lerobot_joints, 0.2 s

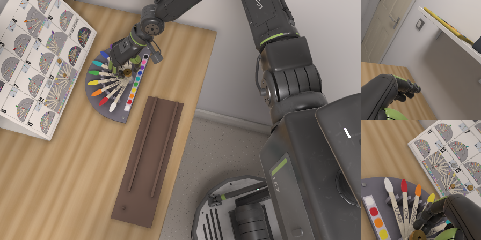R joints -4 99 -36 96 112 -14 -20, 383 -522 62, -1 0 -100, 99 12 -1, 31, tips 15 24 124, 24 70 125, 7 70 125, -10 41 66, -21 39 59. L joints 62 41 -43 139 22 -98 136, 491 130 412, 70 -62 -35, -65 -76 3, 96, tips 15 12 123, 21 -106 124, 4 -106 125, -13 -107 122, -28 -104 102. Torso joints 472. Base. Camera 309 59 1035, -6 -37 -93, -98 18 -1
{"right_j1.pos": -4.2, "right_j2.pos": 99.3, "right_j3.pos": -36.0, "right_j4.pos": 96.4, "right_j5.pos": 112.2, "right_j6.pos": -13.7, "right_j7.pos": -19.7, "right_grip.pos": 32, "right_thumb_x.pos": 15.1, "right_thumb_y.pos": 24.0, "right_thumb_z.pos": 124.0, "right_index_x.pos": 23.9, "right_index_y.pos": 69.9, "right_index_z.pos": 125.3, "right_middle_x.pos": 6.7, "right_middle_y.pos": 70.0, "right_middle_z.pos": 125.1, "right_ring_x.pos": -10.3, "right_ring_y.pos": 40.7, "right_ring_z.pos": 66.0, "right_little_x.pos": -21.5, "right_little_y.pos": 39.2, "right_little_z.pos": 59.0, "left_j1.pos": 61.6, "left_j2.pos": 41.4, "left_j3.pos": -42.7, "left_j4.pos": 139.2, "left_j5.pos": 21.7, "left_j6.pos": -98.2, "left_j7.pos": 136.4, "left_grip.pos": 100, "left_thumb_x.pos": 15.0, "left_thumb_y.pos": 12.0, "left_thumb_z.pos": 123.1, "left_index_x.pos": 21.1, "left_index_y.pos": -105.6, "left_index_z.pos": 124.2, "left_middle_x.pos": 4.0, "left_middle_y.pos": -106.2, "left_middle_z.pos": 125.3, "left_ring_x.pos": -12.6, "left_ring_y.pos": -106.9, "left_ring_z.pos": 121.5, "left_little_x.pos": -28.1, "left_little_y.pos": -104.4, "left_little_z.pos": 102.2, "t1.pos": 472.4, "forward.pos": 0.0, "left.pos": 0.0, "turn_left.pos": 0.0}

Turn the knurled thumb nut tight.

{"right_j1.pos": 4.4, "right_j2.pos": 96.7, "right_j3.pos": -41.4, "right_j4.pos": 93.8, "right_j5.pos": 122.1, "right_j6.pos": -19.4, "right_j7.pos": -36.6, "right_grip.pos": 32, "right_thumb_x.pos": 15.2, "right_thumb_y.pos": 23.8, "right_thumb_z.pos": 124.0, "right_index_x.pos": 23.9, "right_index_y.pos": 69.0, "right_index_z.pos": 125.2, "right_middle_x.pos": 6.8, "right_middle_y.pos": 70.1, "right_middle_z.pos": 125.1, "right_ring_x.pos": -10.3, "right_ring_y.pos": 40.8, "right_ring_z.pos": 65.5, "right_little_x.pos": -21.2, "right_little_y.pos": 39.3, "right_little_z.pos": 59.0, "left_j1.pos": 61.6, "left_j2.pos": 41.4, "left_j3.pos": -42.7, "left_j4.pos": 139.1, "left_j5.pos": 21.7, "left_j6.pos": -98.3, "left_j7.pos": 136.4, "left_grip.pos": 100, "left_thumb_x.pos": 15.0, "left_thumb_y.pos": 12.0, "left_thumb_z.pos": 123.1, "left_index_x.pos": 21.1, "left_index_y.pos": -105.6, "left_index_z.pos": 124.2, "left_middle_x.pos": 4.0, "left_middle_y.pos": -106.2, "left_middle_z.pos": 125.3, "left_ring_x.pos": -12.6, "left_ring_y.pos": -106.9, "left_ring_z.pos": 121.5, "left_little_x.pos": -28.2, "left_little_y.pos": -104.4, "left_little_z.pos": 102.2, "t1.pos": 472.4, "forward.pos": 0.0, "left.pos": 0.0, "turn_left.pos": 0.0}
